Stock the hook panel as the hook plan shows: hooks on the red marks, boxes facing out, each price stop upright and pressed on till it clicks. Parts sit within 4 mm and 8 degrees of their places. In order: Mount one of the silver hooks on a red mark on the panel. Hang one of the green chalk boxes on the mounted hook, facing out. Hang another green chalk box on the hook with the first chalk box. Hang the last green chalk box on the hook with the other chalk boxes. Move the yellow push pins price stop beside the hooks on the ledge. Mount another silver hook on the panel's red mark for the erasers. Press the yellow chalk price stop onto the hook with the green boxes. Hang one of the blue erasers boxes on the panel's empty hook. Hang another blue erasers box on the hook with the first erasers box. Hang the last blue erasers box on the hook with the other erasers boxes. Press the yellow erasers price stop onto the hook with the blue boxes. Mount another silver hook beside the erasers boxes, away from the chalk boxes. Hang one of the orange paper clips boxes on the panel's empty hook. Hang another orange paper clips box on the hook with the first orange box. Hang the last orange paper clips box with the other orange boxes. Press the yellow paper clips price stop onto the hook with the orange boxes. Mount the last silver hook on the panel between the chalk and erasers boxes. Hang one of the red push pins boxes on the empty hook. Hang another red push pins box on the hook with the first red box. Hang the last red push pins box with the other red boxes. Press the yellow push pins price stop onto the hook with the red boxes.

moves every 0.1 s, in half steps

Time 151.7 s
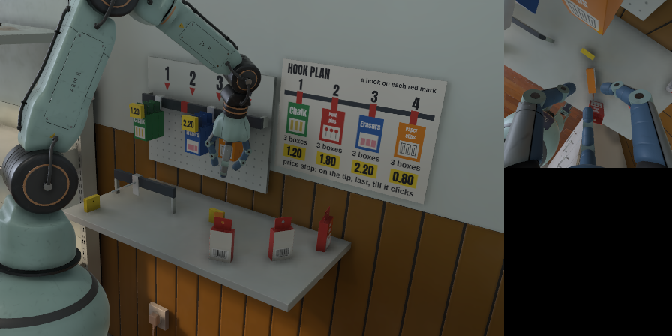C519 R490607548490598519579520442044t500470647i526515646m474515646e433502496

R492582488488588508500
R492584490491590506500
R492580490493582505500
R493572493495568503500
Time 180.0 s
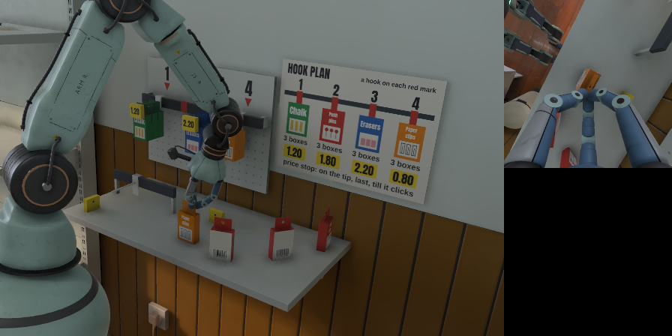C519 R473627538473595517553500585000t500491647i506504646m494504646e438504499

R502484500t500511494i488492492
R506466503
R511440514500500498500
R519416526500498498500
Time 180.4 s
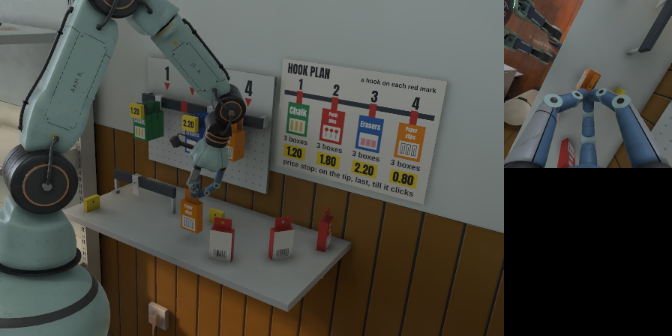C519 R475617541474595518553499585000t500491647i506504646m494504646e434503497

R523400539500496498500
R526392546
R528390552500498500500
R530394557
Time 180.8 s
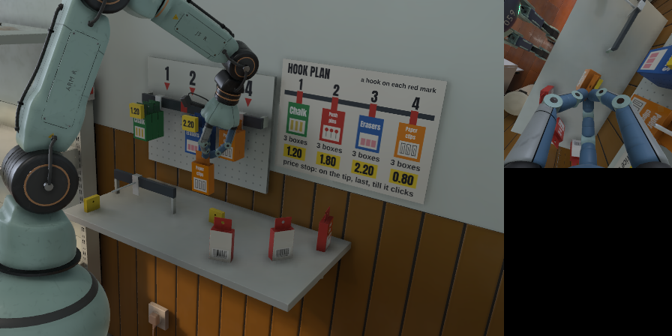C519 R480593551474595517552498586000t500491647i506504646m494504646e430501495

R529414559502500502500
R530436555501502504500
R526464544499504504500
R517486530500504502500
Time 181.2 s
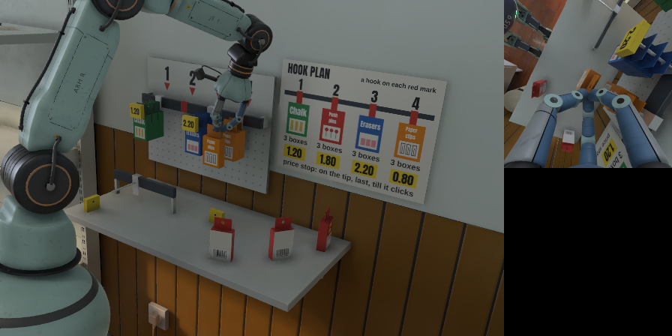C519 R486582561473595517553500585000t500491647i506504646m494504646e434503499

R507496516
hold
hold
hold
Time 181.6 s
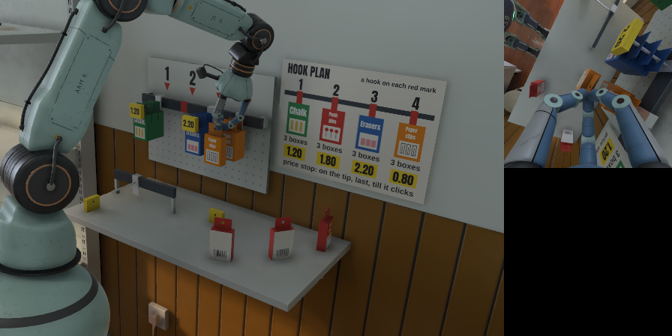C519 R486581562473595518554500584000t500491647i506504646m494504646e435504500

R506502501500498502500
R509502506497496504500
R512500513497496504500
R511500518
